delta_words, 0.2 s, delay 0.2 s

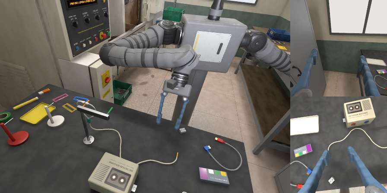R 123 445 409, -15 88 -45, -94 1 34, 55. L 875 110 495, -18 19 -96, -96 18 22, 124. Camera 612, 5 62 79, 100 -7 0

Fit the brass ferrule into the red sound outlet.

R right 45 down 85 near 32 tipaway 1 cw 2 L right 0 tipaway 0
